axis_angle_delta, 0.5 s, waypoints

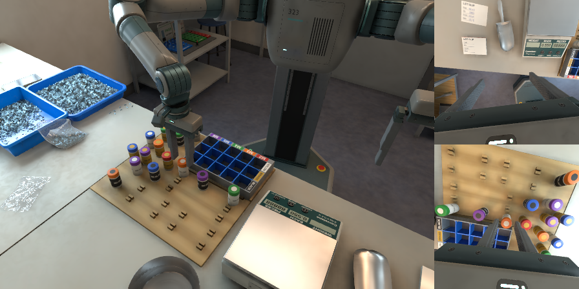R 622 -247 78, 0 0 -100, -19 -98 0, 46. L 608 310 237, 0 0 -100, 0 -100 0, 128. Base. Camera 1166 76 689, -69 -27 -67, -36 93 0

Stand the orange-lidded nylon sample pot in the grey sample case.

right position: 0.0 0.0 -1.6
left position: 0.1 0.1 -0.1
base: 0.0 0.0 0.0
